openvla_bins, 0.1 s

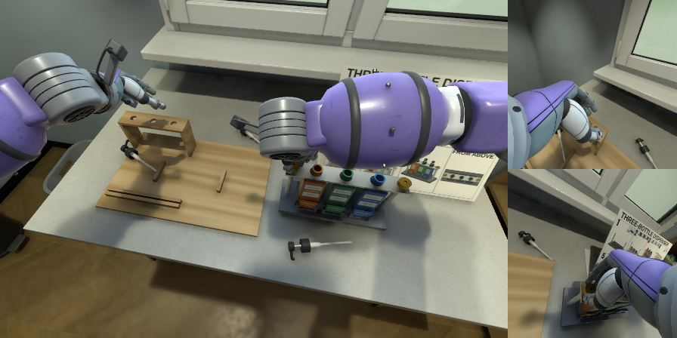R 90 -11 524, -1 58 81, 62 -63 47, 17, tips 15 29 124, 24 61 126, 6 61 125, -10 43 56. L -220 -154 517, 46 12 88, 67 60 -43, 34, tips 15 -22 125, 24 -71 125, 7 -71 125, -10 -40 66. Base. Head 3 54. Camera 573, 0 -58 -81

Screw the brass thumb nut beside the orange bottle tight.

128 128 128 128 151 160 5 128 128 128 128 128 128 128 128 128 128 128 128 128 128 128 128 128 128 91 128 128 128 128 128 128 128 128 128 128 128 128 128 128 128 128 128
